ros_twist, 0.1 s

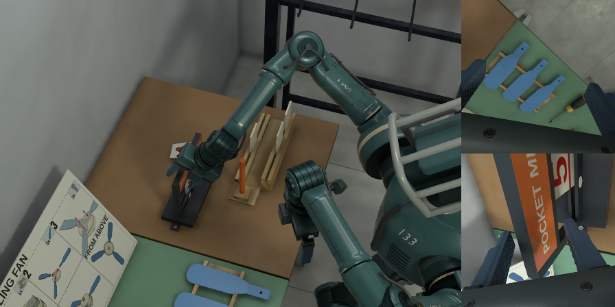R 564 -318 965, 48 -24 -84, -76 36 -54, 56. L 352 14 1149, 0 0 -100, 0 100 0, 110. Base. Camera 648 827 2571, -11 -59 -80, -98 20 -1

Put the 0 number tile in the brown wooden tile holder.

right_twist: {linear: {x: 0.058, y: -0.033, z: -0.095}, angular: {x: 0.00, y: 0.00, z: 0.00}}
right_gripper: {position: 0.056}
left_twist: {linear: {x: 0.000, y: 0.000, z: 0.000}, angular: {x: 0.00, y: 0.00, z: 0.00}}
left_gripper: {position: 0.110}
cmd_vel: {linear: {x: 0.000, y: 0.000}, angular: {z: 0.00}}
